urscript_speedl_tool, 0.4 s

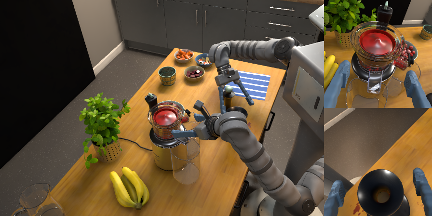R 245 946 988, 25 71 -66, -93 0 -36, 124. L 14 825 783, -54 57 62, 75 0 66, 101. Camera 1119, -6 68 73, 100 9 0

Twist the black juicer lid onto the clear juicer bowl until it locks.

speedl(in_tool([-0.051, 0.001, 0.056, 0.00, 0.07, 0.00]), a=5) # right
rq_move(0) # right
speedl(in_tool([-0.113, 0.000, 0.122, 0.02, -0.15, -0.01]), a=5) # left
rq_move(132) # left
